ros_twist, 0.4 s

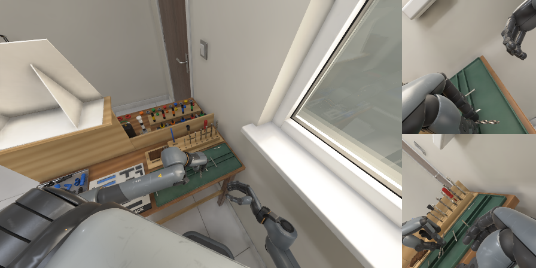R 363 -19 57, -9 98 -17, 99 6 -16, 30, tips 17 23 123, 26 70 125, 6 70 124, -15 70 121. L 424 137 48, 8 -4 -100, -78 62 -8, 0, tips 16 -36 124, 24 -51 125, 6 -44 67, -13 -41 60. Base. Head 20 48. Camera 124 27 665, 63 23 -74, 34 -94 0

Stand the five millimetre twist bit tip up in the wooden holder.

right_twist: {linear: {x: 0.000, y: 0.000, z: 0.000}, angular: {x: 0.00, y: 0.00, z: 0.00}}
right_gripper: {position: 0.031}
right_thumb: {thumb_x: 0.000, thumb_y: 0.000, thumb_z: 0.000}
right_index: {index_x: 0.000, index_y: 0.000, index_z: 0.000}
right_middle: {middle_x: 0.000, middle_y: 0.000, middle_z: 0.000}
right_ring: {ring_x: 0.000, ring_y: 0.000, ring_z: 0.000}
left_twist: {linear: {x: -0.046, y: -0.015, z: 0.029}, angular: {x: 0.18, y: -0.07, z: -1.16}}
left_gripper: {position: 0.000}
left_thumb: {thumb_x: 0.000, thumb_y: 0.000, thumb_z: 0.000}
left_index: {index_x: 0.000, index_y: 0.000, index_z: 0.000}
left_middle: {middle_x: 0.000, middle_y: 0.000, middle_z: 0.000}
left_ring: {ring_x: 0.000, ring_y: 0.000, ring_z: 0.000}
cmd_vel: {linear: {x: 0.000, y: 0.000}, angular: {z: 0.000}}
head: {pan: 0.00, tilt: 0.00}
